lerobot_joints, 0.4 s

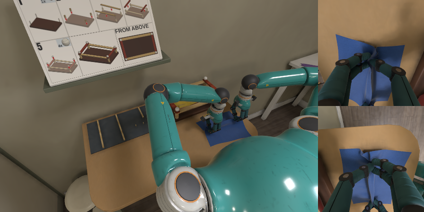R joints 101 94 -75 133 -85 80 61, 382 -277 43, -3 -1 -100, -100 -3 3, 0, tips 0 -2 143, 12 10 145, -12 8 145. L joints 127 23 -89 99 -83 75 103, 379 -112 27, 2 -1 -100, 100 3 2, 0, tips 0 5 142, 12 -8 144, -12 -8 145. Torso joints 379. Base. Camera -29 322 719, 68 -24 -69, -36 -93 -3
{"right_j1.pos": 100.8, "right_j2.pos": 93.9, "right_j3.pos": -75.4, "right_j4.pos": 132.9, "right_j5.pos": -84.5, "right_j6.pos": 79.7, "right_j7.pos": 60.9, "right_grip.pos": 0, "right_thumb_x.pos": 0.0, "right_thumb_y.pos": -1.5, "right_thumb_z.pos": 142.8, "right_index_x.pos": 11.5, "right_index_y.pos": 9.8, "right_index_z.pos": 145.4, "right_middle_x.pos": -11.5, "right_middle_y.pos": 8.0, "right_middle_z.pos": 144.7, "left_j1.pos": 127.0, "left_j2.pos": 22.9, "left_j3.pos": -89.5, "left_j4.pos": 98.8, "left_j5.pos": -82.7, "left_j6.pos": 74.5, "left_j7.pos": 102.9, "left_grip.pos": 0, "left_thumb_x.pos": 0.0, "left_thumb_y.pos": 5.0, "left_thumb_z.pos": 142.2, "left_index_x.pos": 11.5, "left_index_y.pos": -8.4, "left_index_z.pos": 144.4, "left_middle_x.pos": -11.5, "left_middle_y.pos": -8.4, "left_middle_z.pos": 144.7, "t1.pos": 378.8, "forward.pos": 0.0, "left.pos": 0.0, "turn_left.pos": 0.0}

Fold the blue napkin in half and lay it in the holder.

{"right_j1.pos": 100.8, "right_j2.pos": 93.9, "right_j3.pos": -75.4, "right_j4.pos": 132.9, "right_j5.pos": -84.5, "right_j6.pos": 79.7, "right_j7.pos": 60.9, "right_grip.pos": 0, "right_thumb_x.pos": 0.0, "right_thumb_y.pos": 5.0, "right_thumb_z.pos": 139.6, "right_index_x.pos": 11.5, "right_index_y.pos": 2.0, "right_index_z.pos": 142.4, "right_middle_x.pos": -11.5, "right_middle_y.pos": 4.1, "right_middle_z.pos": 143.3, "left_j1.pos": 127.6, "left_j2.pos": 23.3, "left_j3.pos": -88.9, "left_j4.pos": 99.1, "left_j5.pos": -82.0, "left_j6.pos": 75.1, "left_j7.pos": 102.9, "left_grip.pos": 0, "left_thumb_x.pos": 0.0, "left_thumb_y.pos": -0.7, "left_thumb_z.pos": 139.4, "left_index_x.pos": 11.5, "left_index_y.pos": -3.8, "left_index_z.pos": 142.6, "left_middle_x.pos": -11.5, "left_middle_y.pos": -3.3, "left_middle_z.pos": 142.8, "t1.pos": 378.8, "forward.pos": -0.1, "left.pos": 0.0, "turn_left.pos": 0.0}
